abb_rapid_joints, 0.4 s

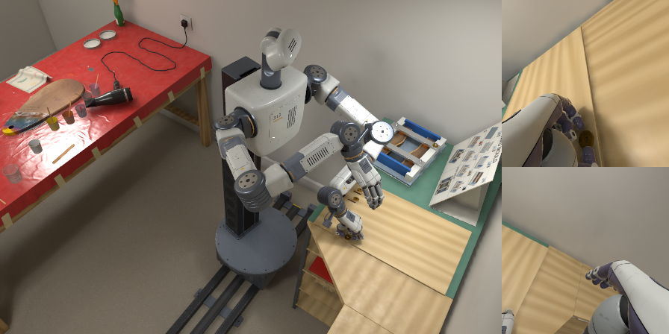R joints 102 30 -75 104 -110 97 -110, 551 -73 1222, 0 0 -100, 100 0 0, 96, tips 15 -12 123, 21 106 124, 4 106 125, -13 107 122, -28 104 102. L joints 72 10 -105 93 37 -91 120, 518 -7 845, 1 0 -100, -90 -44 -1, 15, tips 17 -26 106, 17 -68 107, 6 -44 74, -10 -40 66, -22 -40 59. Torso joints 743. Base. Camera 934 -936 2296, -49 46 -74, 68 73 1
T_ROB_R: MoveAbsJ [102.3,30.4,-74.6,104.3,-110.0,97.2,-110.2], vmax, fine, tool0;
T_ROB_R: g_MoveTo 96.0;
T_ROB_R: Set_thumb [15.0,-12.0,123.1];
T_ROB_R: Set_index [21.1,105.7,124.2];
T_ROB_R: Set_middle [3.9,106.3,125.3];
T_ROB_R: Set_ring [-12.5,106.7,121.6];
T_ROB_R: Set_little [-28.1,104.4,102.2];
T_ROB_L: MoveAbsJ [72.4,9.8,-105.3,93.3,37.4,-91.1,119.5], vmax, fine, tool0;
T_ROB_L: g_MoveTo 14.7;
T_ROB_L: Set_thumb [17.0,-26.3,106.3];
T_ROB_L: Set_index [17.1,-68.3,107.3];
T_ROB_L: Set_middle [6.0,-43.7,74.3];
T_ROB_L: Set_ring [-9.7,-40.2,66.1];
T_ROB_L: Set_little [-21.8,-39.5,59.0];
Set_torso [743.1];
Set_base [0.0,0.0,0.0];

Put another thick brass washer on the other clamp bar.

T_ROB_R: MoveAbsJ [102.3,30.4,-74.6,104.2,-110.0,97.2,-110.3], vmax, fine, tool0;
T_ROB_L: MoveAbsJ [72.2,9.8,-105.4,93.1,37.5,-91.0,119.4], vmax, fine, tool0;
T_ROB_L: g_MoveTo 9.2;
T_ROB_L: Set_thumb [17.1,-28.4,106.3];
T_ROB_L: Set_index [17.6,-64.3,108.2];
T_ROB_L: Set_middle [6.0,-43.7,74.4];
T_ROB_L: Set_ring [-9.8,-40.2,65.6];
T_ROB_L: Set_little [-21.8,-39.8,58.5];
Set_base [0.1,0.0,0.0];
